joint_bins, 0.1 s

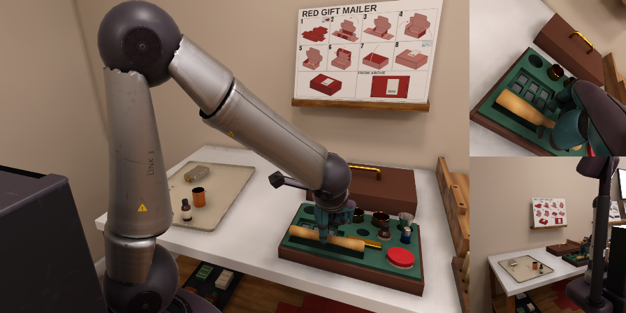R joints 44 10 -4 121 53 34 -88, 392 -230 73, 0 0 -100, 100 -2 0, 6, tips 16 33 124, 16 61 125, 7 45 62, -11 43 56, -22 42 51. Torso joints 569. Base. Camera -203 -313 521, 82 42 -39, 42 -90 -7

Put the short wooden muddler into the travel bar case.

133 129 134 129 129 126 126 0 128 128 128 128 128 128 128 128 128 128 128 128 128 128 128 128 128 128 128
